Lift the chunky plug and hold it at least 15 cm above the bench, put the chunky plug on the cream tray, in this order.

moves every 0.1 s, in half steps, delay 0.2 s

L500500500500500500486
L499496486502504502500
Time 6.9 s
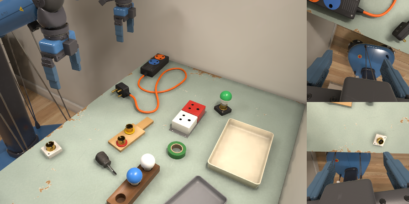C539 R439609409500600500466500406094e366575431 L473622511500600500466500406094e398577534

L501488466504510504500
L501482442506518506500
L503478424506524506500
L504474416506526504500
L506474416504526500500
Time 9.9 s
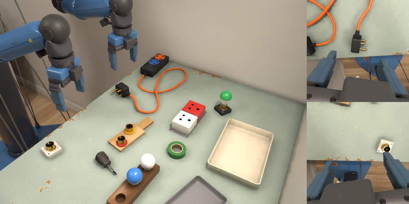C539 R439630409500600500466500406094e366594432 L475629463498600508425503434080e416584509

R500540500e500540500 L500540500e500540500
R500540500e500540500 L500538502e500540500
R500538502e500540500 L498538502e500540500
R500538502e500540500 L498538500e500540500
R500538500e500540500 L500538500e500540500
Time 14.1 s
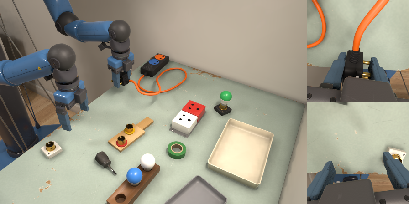C539 R439650409500600500466500406094e366617431 L472651468498600507434504425046e412610513

L504444496483482481500
L504442496483482483500
L504440496483482485500
L504438496483480485500
L504438498483480487500
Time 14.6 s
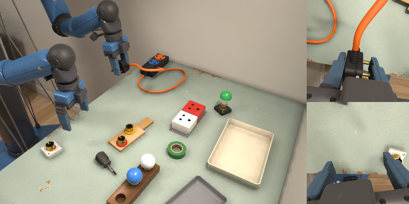C539 R439650409500600500465500406094e366617431 L473636466517598492448502414046e407613517

L504440498483482487500
L502446498485484489500
L502458498488486491500
L502476498
L500492498498498498500
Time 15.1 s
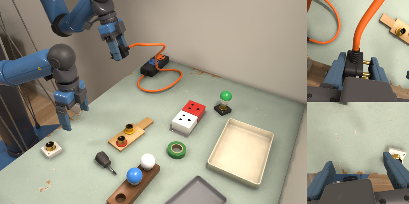C539 R439650409500600500466500406094e366617431 L474620466531593481464493407046e406613518

hold
L500498500500500498500
hold
hold
hold
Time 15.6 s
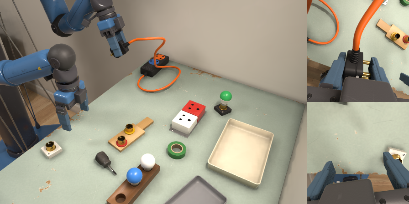C539 R439650409500600500466500406094e366617431 L474617465534592479467491406046e406613518

hold
hold
hold
hold
hold
L498498500
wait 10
B501500499
B503502495
B508504489
B513506482
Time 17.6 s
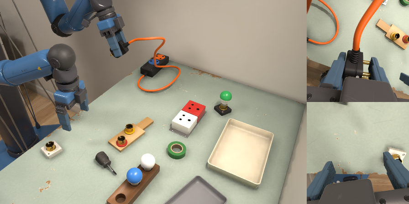C539 R439650409500600500465500406094e366617431 L474617465534592479467491406046e406613518

B518508475
B522510469
B526511464
B529512459
B531513454
